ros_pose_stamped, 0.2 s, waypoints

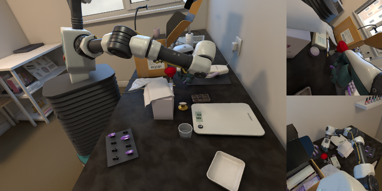R 447 -529 795, 24 11 -97, -13 99 8, 1, tips 18 35 106, 19 56 108, 7 44 65, -10 42 58, -22 41 53. Base. Camera -16 -1055 1195, 32 77 -55, 87 -47 -16
pose: {position: {x: 0.4474, y: -0.5291, z: 0.7951}, orientation: {x: -0.059, y: 0.990, z: 0.049, w: 0.122}}
gripper: {position: 0.0006}
thumb: {thumb_x: 0.0178, thumb_y: 0.0346, thumb_z: 0.1059}
index: {index_x: 0.0186, index_y: 0.0563, index_z: 0.1082}
middle: {middle_x: 0.0066, middle_y: 0.0442, middle_z: 0.0649}
ring: {ring_x: -0.0104, ring_y: 0.0422, ring_z: 0.0580}
little: {little_x: -0.0218, little_y: 0.0413, little_z: 0.0527}
base: {forward: 0.0000, left: 0.0000, turn_left: 0.000}

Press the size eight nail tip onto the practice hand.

pose: {position: {x: 0.4605, y: -0.5265, z: 0.8117}, orientation: {x: -0.003, y: 0.994, z: 0.034, w: 0.101}}
gripper: {position: 0.0000}
thumb: {thumb_x: 0.0178, thumb_y: 0.0372, thumb_z: 0.1052}
index: {index_x: 0.0194, index_y: 0.0523, index_z: 0.1056}
middle: {middle_x: 0.0066, middle_y: 0.0442, middle_z: 0.0648}
ring: {ring_x: -0.0105, ring_y: 0.0424, ring_z: 0.0579}
little: {little_x: -0.0215, little_y: 0.0413, little_z: 0.0526}
base: {forward: 0.0001, left: 0.0001, turn_left: 0.000}
